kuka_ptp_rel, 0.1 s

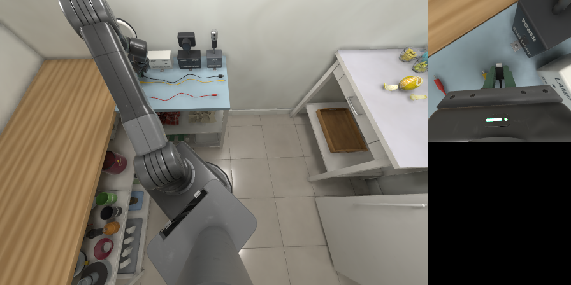R joints 21 68 54 29 41 -61, 739 -250 38, 44 17 -88, 35 -94 0, 17. Torso joints 483. Base. Camera -126 -42 720, 27 -27 -93, -71 -70 0

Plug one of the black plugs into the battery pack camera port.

PTP_REL {A1 -0.05, A2 -1.64, A3 2.52, A4 -1.20, A5 -2.32, A6 4.29}
GRIP(0.0)
